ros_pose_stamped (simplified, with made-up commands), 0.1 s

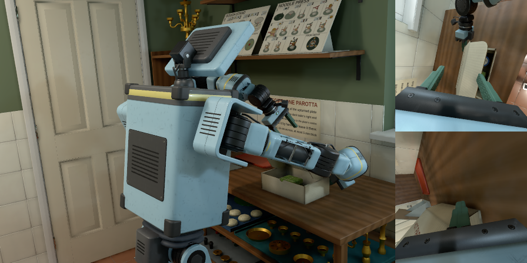R 645 -166 42, 25 73 -64, -2 -66 -75, 0. L 503 -64 285, 53 -29 -80, -82 5 -56, 77. Base. Camera -730 -1048 650, 59 78 -21, 78 -62 -7
right_pose: {position: {x: 0.6448, y: -0.1656, z: 0.0421}, orientation: {x: -0.903, y: 0.063, z: -0.110, w: 0.409}}
right_gripper: {position: 0.0000}
left_pose: {position: {x: 0.5030, y: -0.0635, z: 0.2855}, orientation: {x: -0.621, y: 0.716, z: -0.299, w: 0.108}}
left_gripper: {position: 0.0769}
base: {forward: 0.0000, left: 0.0000, turn_left: 0.000}

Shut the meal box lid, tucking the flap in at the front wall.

right_pose: {position: {x: 0.6452, y: -0.1655, z: 0.0425}, orientation: {x: -0.903, y: 0.063, z: -0.110, w: 0.410}}
left_pose: {position: {x: 0.5010, y: -0.0833, z: 0.2770}, orientation: {x: -0.642, y: 0.714, z: -0.266, w: 0.088}}
base: {forward: 0.0001, left: 0.0002, turn_left: 0.000}
